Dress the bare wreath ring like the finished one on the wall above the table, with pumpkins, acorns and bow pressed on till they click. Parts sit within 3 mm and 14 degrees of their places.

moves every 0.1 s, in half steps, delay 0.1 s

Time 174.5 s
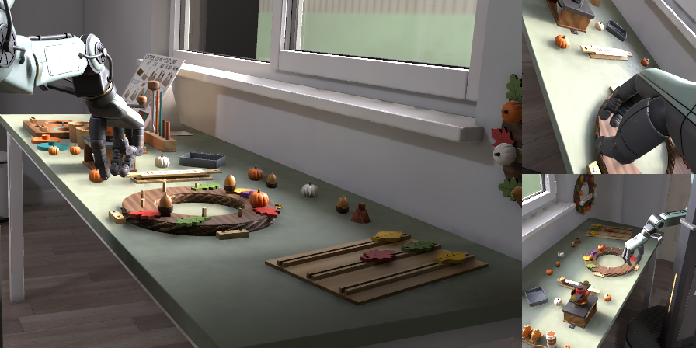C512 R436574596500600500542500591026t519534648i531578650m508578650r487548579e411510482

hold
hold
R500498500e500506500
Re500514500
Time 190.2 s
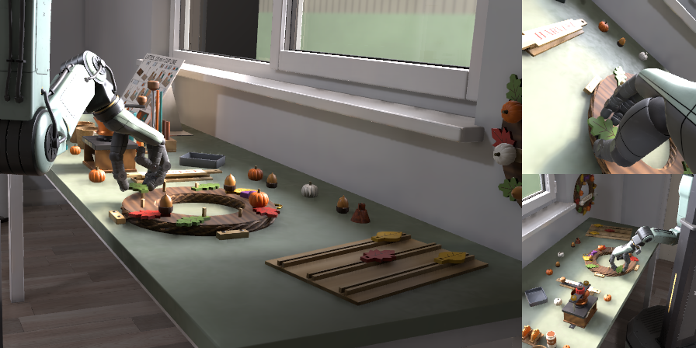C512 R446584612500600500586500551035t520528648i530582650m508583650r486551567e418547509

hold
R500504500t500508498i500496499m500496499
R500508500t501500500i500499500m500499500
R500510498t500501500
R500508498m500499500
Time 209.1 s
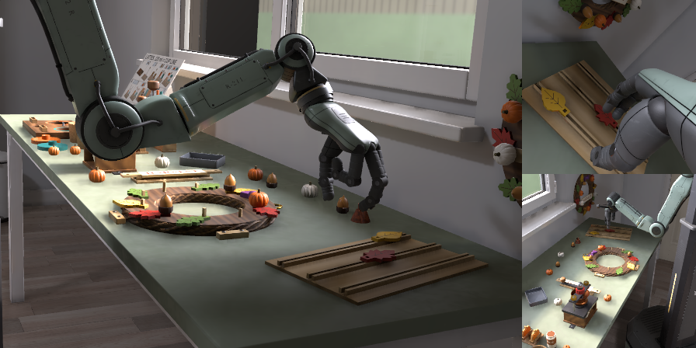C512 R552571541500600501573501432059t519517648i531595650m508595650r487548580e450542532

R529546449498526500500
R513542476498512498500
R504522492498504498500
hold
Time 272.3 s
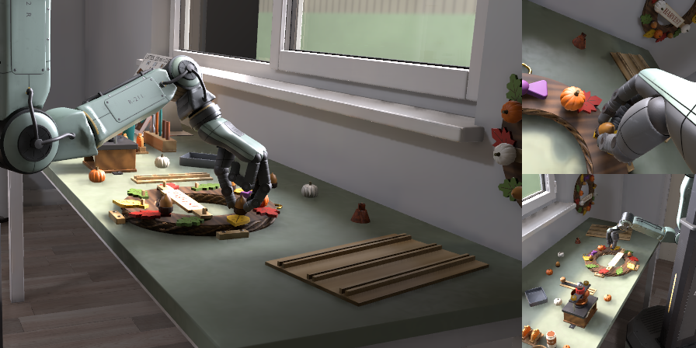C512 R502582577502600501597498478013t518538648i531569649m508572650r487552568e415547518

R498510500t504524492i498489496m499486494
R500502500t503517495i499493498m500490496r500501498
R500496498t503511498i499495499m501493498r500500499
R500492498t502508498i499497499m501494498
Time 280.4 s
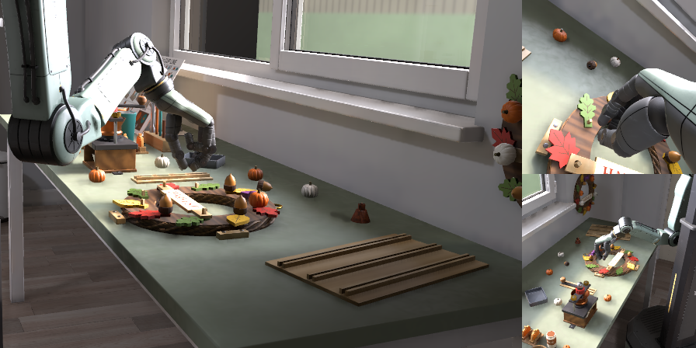C512 R471574623500600500596500529000t520549647i530566649m508565649r487548577e422547532

R510498510t500498500i500503500m500503500r500500498
R529500529t499482503i501516502m500518503r500500501
R551502549t499464503i501530502m500530503r500500505
R574500562t499462502i500533501m500532501r500500505
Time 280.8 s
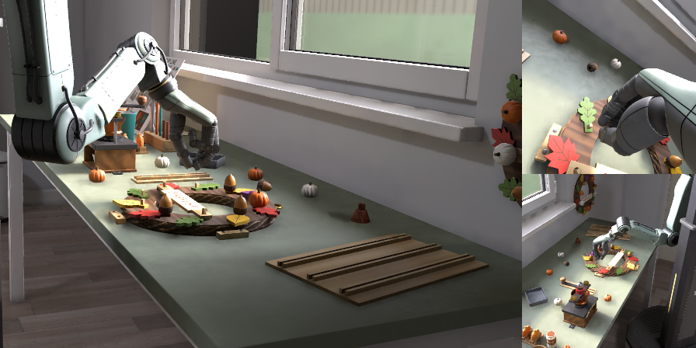C512 R476574627500600500596500529016t520540648i531575650m508575650r487548576e424546539

R586498566i500523499m500523499
R594498562
R599498552
R603500543
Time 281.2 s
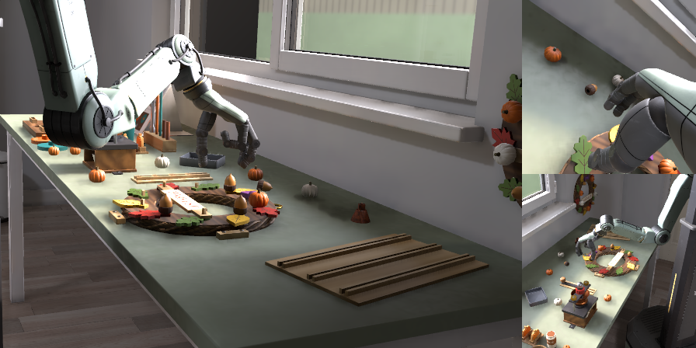C512 R495573641499600500596501529076t519509649i531604650m508604650r487548580e435540555

R607500533
R609498521
R610498509
R610502499
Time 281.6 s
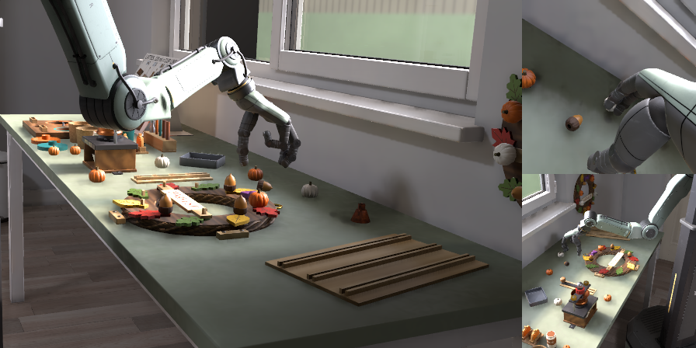C512 R519573648499600500596501530077t519508649i531604650m508604650r487548580e448533565

R592514494
R560530492
R528530493
R508516496
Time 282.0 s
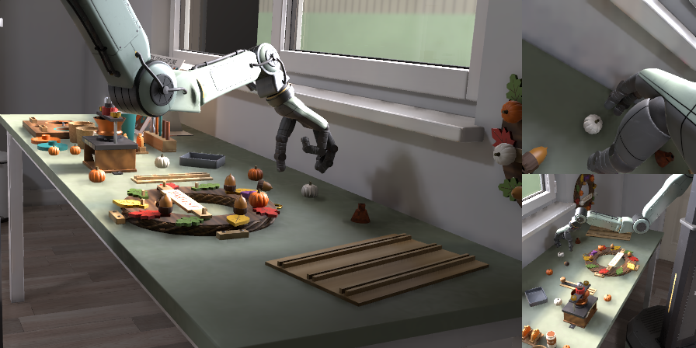C512 R536578647499600500596501530077t519508649i531604650m508604650r487548580e455529567

R500504498500500498500
R500500500
hold
R506504506t500502500i500496500m500496500
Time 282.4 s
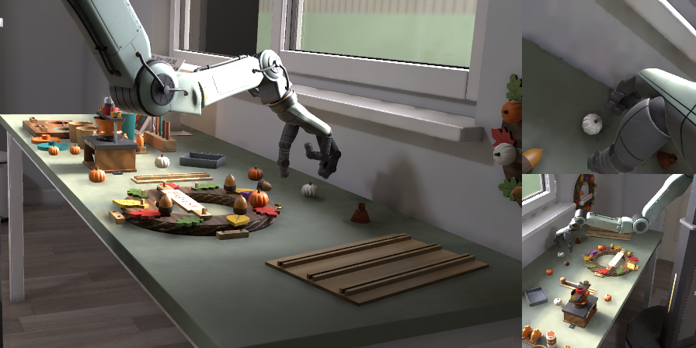C512 R537579647500600500596500530077t519508649i531604650m508604650r487548580e455529567

R516512518t500503500i500495500m500495500
R521520521t500504500i500495500m500495500
R516526518i500495500m500495500
R510528510t500503500i500495500m500495500
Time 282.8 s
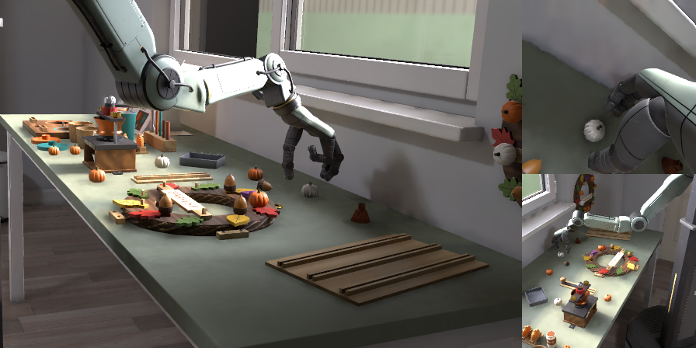C512 R540582650500600500596500530069t519511649i531599650m508599650r487548580e459525571

R504524502t500503500i500495500m500495500
R500522500t500503500i500495500m500495500
R498522500t500503500i500495500m500495500
R498516500t500504500i500495500m500495500
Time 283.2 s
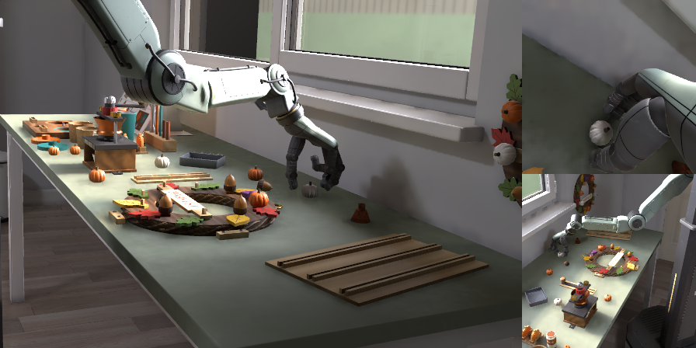C512 R541588651500600500596500530059t519514649i531592650m508593650r487548580e459524572

R500508500t500504500i500495500m500495500
Rt500505500i500495500m500495500
Rt500505500i500495500m500495500
Rt500505500i500495500m500495500
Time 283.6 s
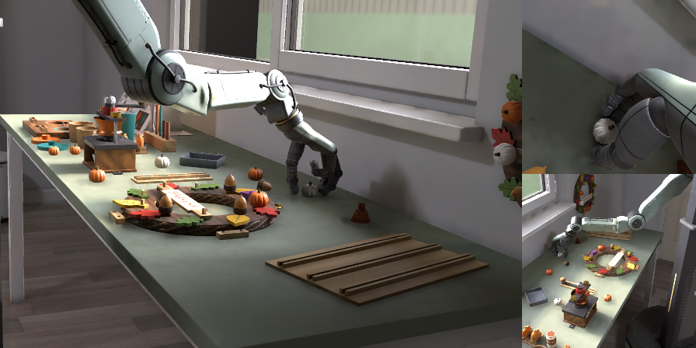C512 R541590651500600500596500530048t519519649i531586650m508586650r487548580e459524572

Rt500506500i500495500m500495500
Rt500506500i500495500m500495500
Rt500506500i500495500m500495500
Rt500506500i500495500m500495500
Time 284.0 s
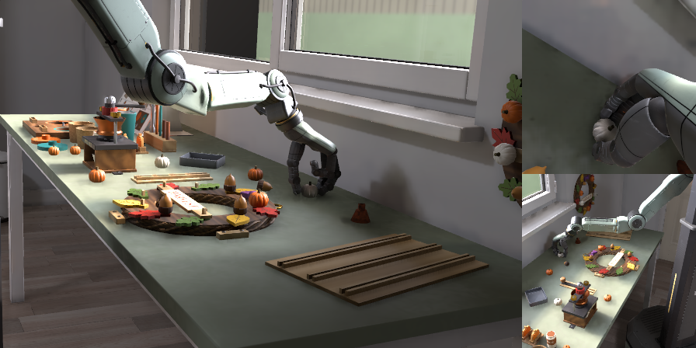C512 R541590651500600500596500530035t519526649i531580650m508580650r487548580e459524572

Rt500503500i500499500m500499500
Rt501509498i499497499m500497498r500500499
Rt501516496i499494498m500494497r500500496
Rt501520495i499491497m500491496
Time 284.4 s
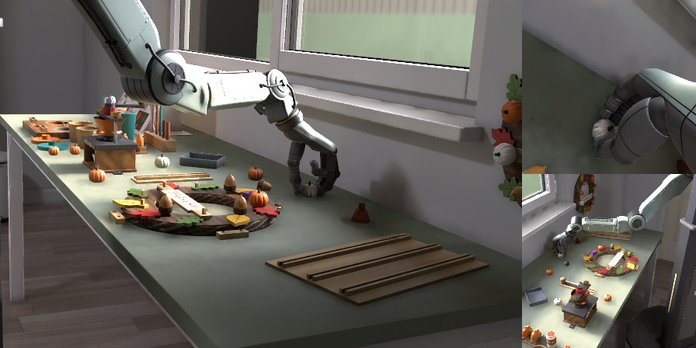C512 R541590651500600500596500530032t520528649i531579650m508579650r487548579e459524571

R500484498r500500496
R498460498i498490498m499490497r500500497
R494438490500502500500i498490498r500500497
R483426474500504500500r500500497
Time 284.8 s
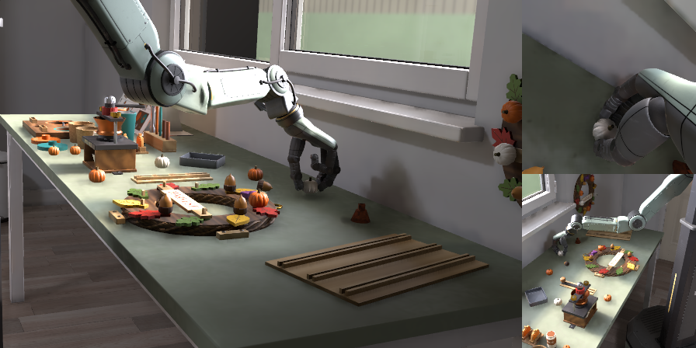C512 R541584651500600500596500529031t519529649i531578650m508579650r487548574e458526570

R473426461500506500500i499490497r500501497
R463442441500510500500
R452460425498514502500r500501497
R444478413498516502500
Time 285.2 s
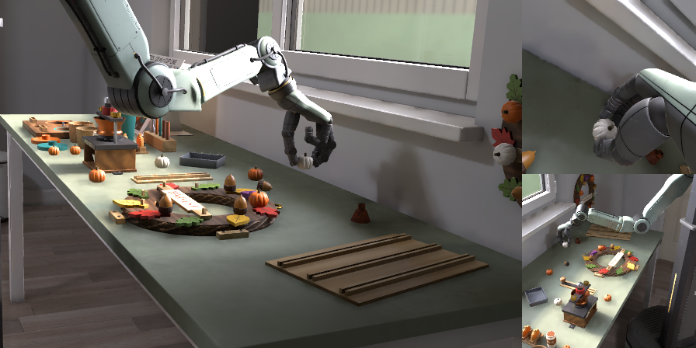C512 R534569640501600501597499523030t519529649i531578650m507578650r487549571e451533562

R440490407498516502500
R438498402498518502500t502519495r500502498
R435502400498518502500
R436502402498518502500
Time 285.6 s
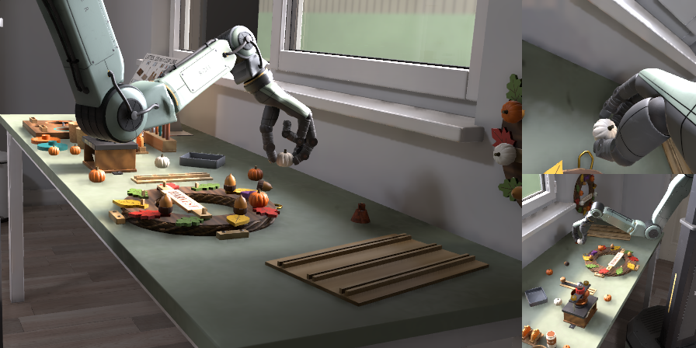C512 R521567619501600501599499510030t519529649i531578650m507578650r487551568e439542546

R436502402498518502500
R438502402498518500500
R437502400498518500500
R435502400498518502500
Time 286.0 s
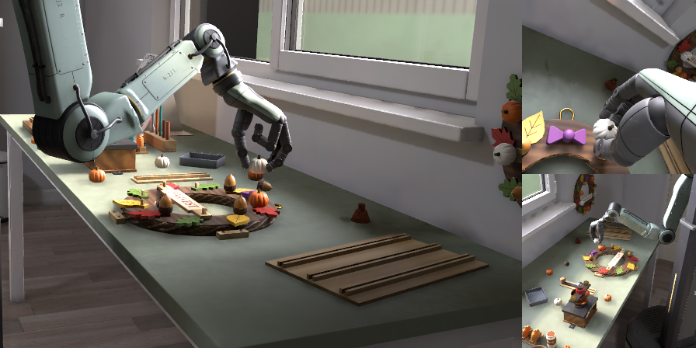C512 R506567597501600501600499497030t519529649i531578650m507578650r487552567e425547530

R436504402498518502500
R438506402498518502500
R440508403498518502500
R454522427498514502500
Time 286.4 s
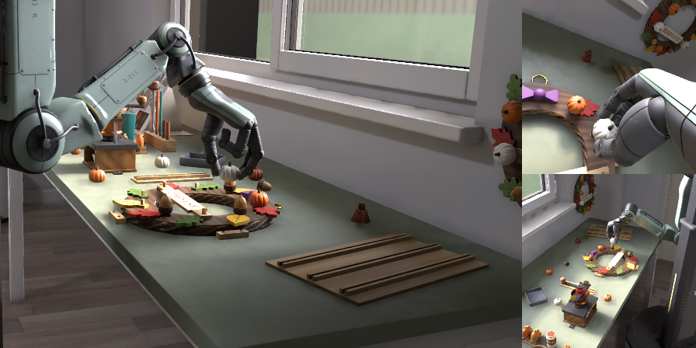C512 R492567576501600501599499483030t519529649i531578650m507578650r487552567e411547512

R473540459498508502500
R488532482
R496514494
R500502498498500500500
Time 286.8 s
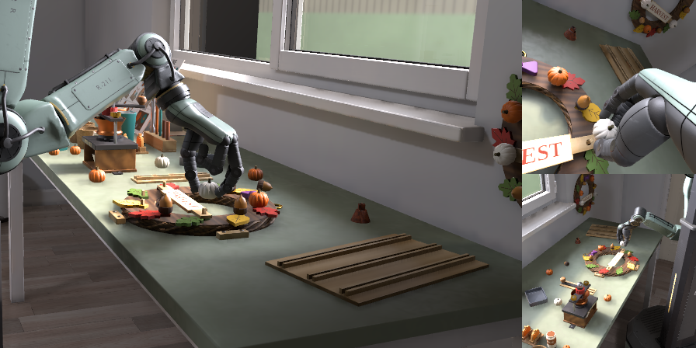C512 R487573567500600501598500478030t519529649i531578650m507578650r487552567e406545505

hold
R500500500
R494506504
R488512508
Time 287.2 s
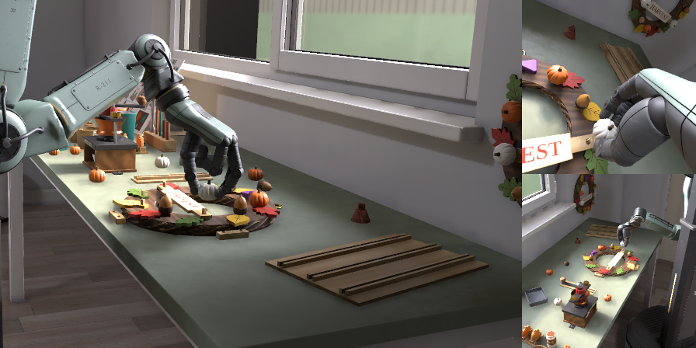C512 R487574567500600500598500478030t519529649i531578650m507578650r487552567e406545505

R490514508
R494512504
R498512502
R500512502
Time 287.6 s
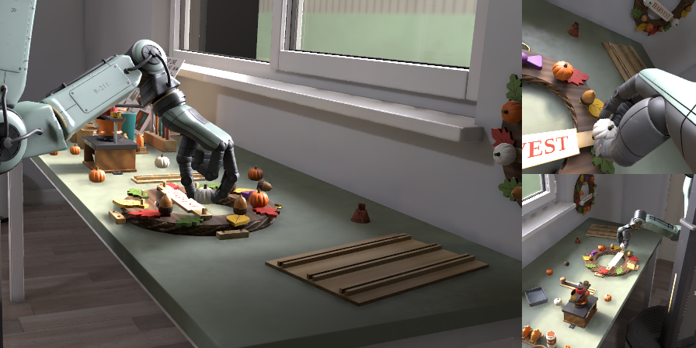C512 R485577568500600500598500478030t519529649i531578650m507578650r487552567e406545504

R500510500
R500508500
R500506500
hold
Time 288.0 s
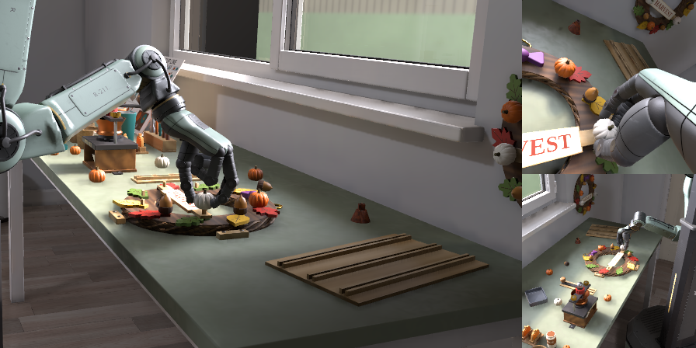C512 R485579569500600500598500478030t519529649i531578650m507578650r487552567e406545504

hold
R500506500
R500512500t503529492i497485495m500486495r500500501
R500514500t504539486i497479493m500481492
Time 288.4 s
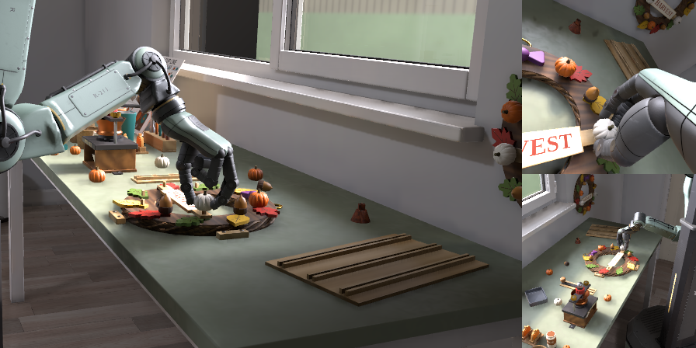C512 R485580569500600500598500478030t519529649i531578650m507578650r487552567e406545503

R500514500t504540485i497479492
R500514500t504541485i497479492m499481491
R500520500m499481492r500500499
R500524500
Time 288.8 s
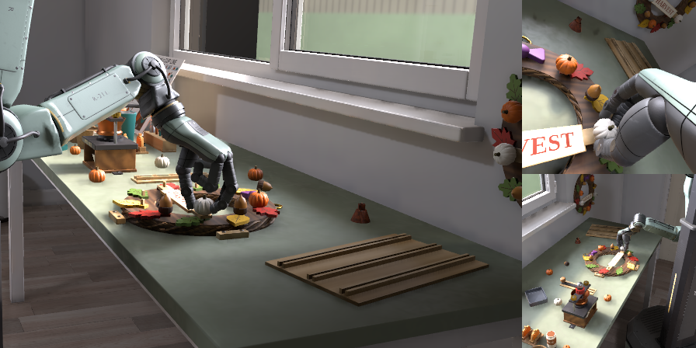C512 R485581569501600500598499478029t519529649i531576649m507577649r487552568e406545503

R500530498i497481493
hold
hold
R498520500t505539486i497483494m500483493
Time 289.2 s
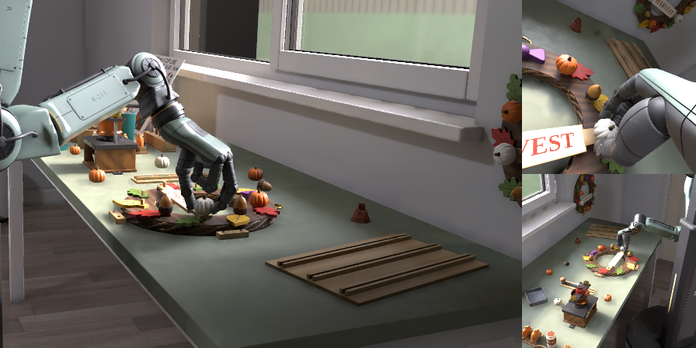C512 R485582569501600501598499478028t519529648i531576649m507577649r487552567e405545503

R498508498t504532490i497486496m500486495
R500502498t503524494i498489498m500489497r499501499
R500496500t502517497i498493499m500493498
R500492500t501513498i499494499m500494499
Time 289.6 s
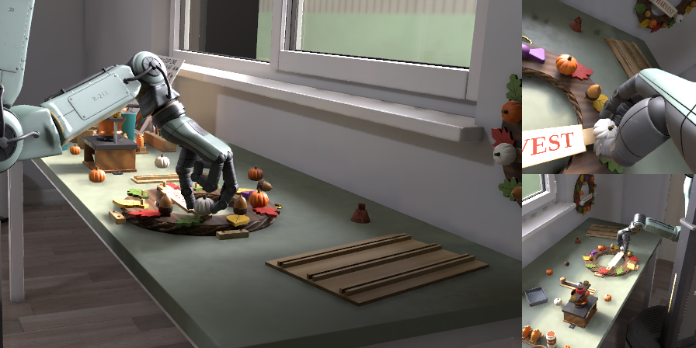C512 R485581569500600500598500478030t519529649i531577650m508578650r486552567e406545503

R500492500t501510498i499495498m500495498
R500492500t500509498i499496498m500496498r500499501
Rt500507499i499497499r501499502
Rt500507499m500497499r501498504
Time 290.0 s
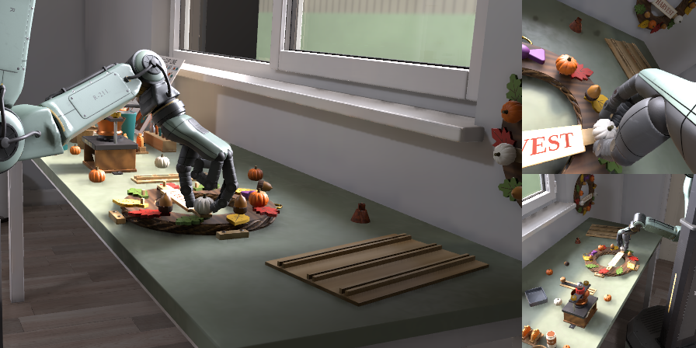C512 R485580569500600500598500478031t519528649i531578650m508578650r486552567e406545503

Rt500506499r500498504
Rt500504499i499498499m500498499
R500500500t500501500i500499500m500499500r500501499
R500504500t500499500i500501500m500501500r500502497
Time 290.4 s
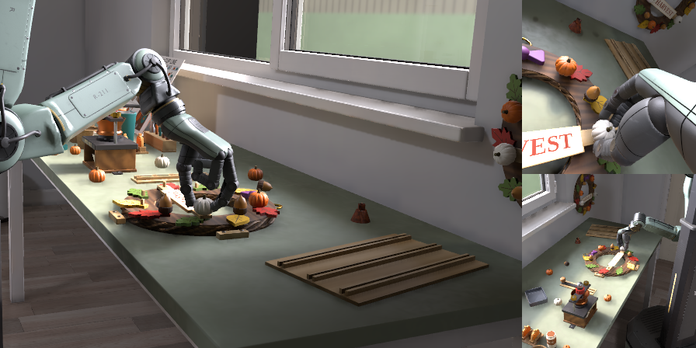C512 R485580569500600500598500478031t519528649i531578650m508578650r486550571e406545504

Rt500499500
Rt500499500i500502500m500502500
Rt500499500i500502500
Rt500497500i500504500m500504500
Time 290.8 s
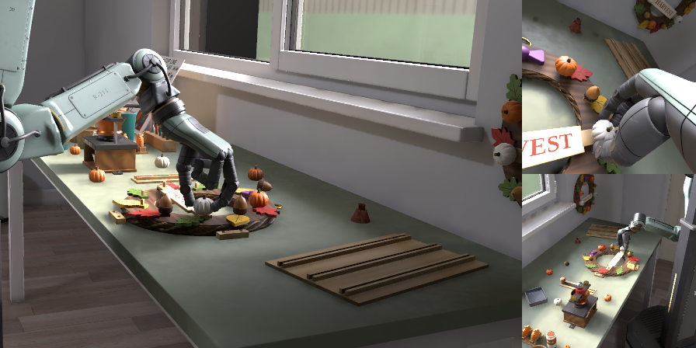C512 R485580569500600500598500478035t519526649i531580650m508580650r486552568e406545503

Rt500496500i500503500m500503500
Rt500498500i500503500m500503500r500499502
Rt501502500r500498505
R500490500t501505500r500497508e500490500
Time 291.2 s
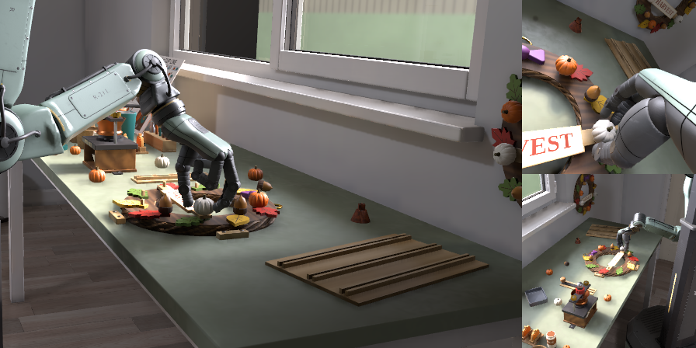C512 R485580569500600500598500478041t519524649i531583650m508584650r486551570e406545503

R500474500r500498508e500474500
R500460500r500499506e502462500
R498452500e502460502
R500452500r500500502e502460502
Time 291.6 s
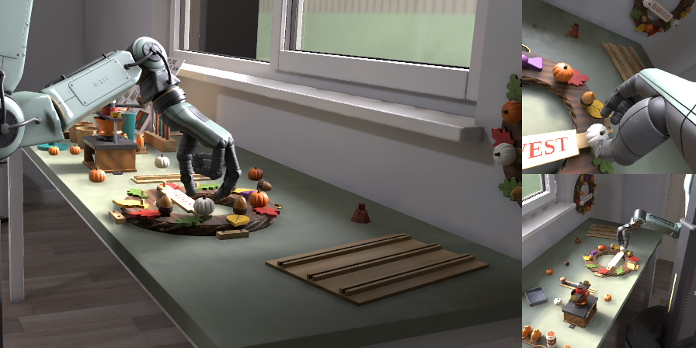C512 R485572569500600500598500478037t520528649i531584650m508584650r486548579e406538504

R500460500e500460500
R500474500e498460498
hold
hold
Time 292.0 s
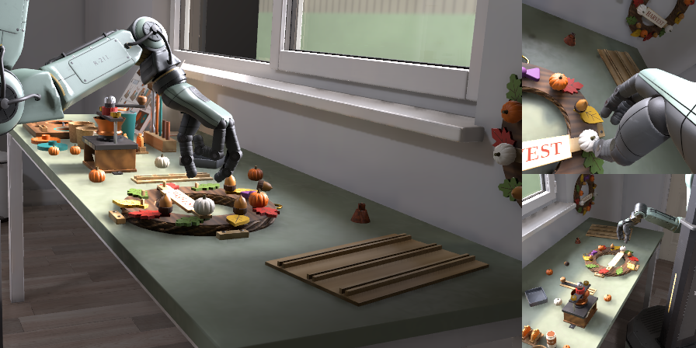C512 R485566569500600500598500478037t520528649i531584650m508584650r486548580e406530503

hold
hold
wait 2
B500500504
B500500509
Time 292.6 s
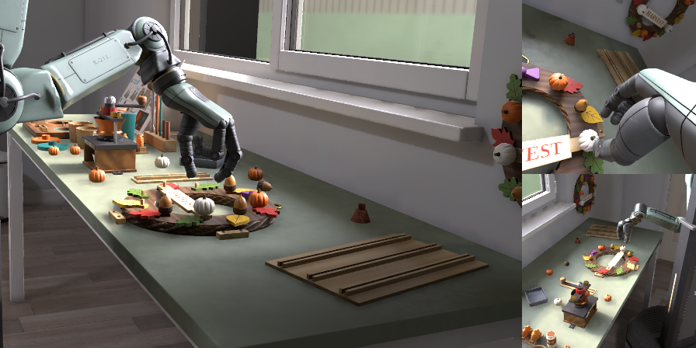C512 R485566569500600500598500478037t520528649i531584650m508584650r486548580e406531503

B500500515
B500500521
B500500526
B500500531
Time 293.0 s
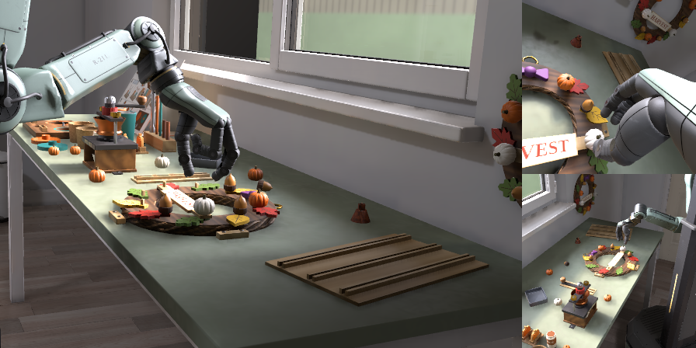C512 R483566573500600500599500483037t520528649i531584650m508584650r486548580e407531504

B500500535
B500500540
B500500545
B500500549
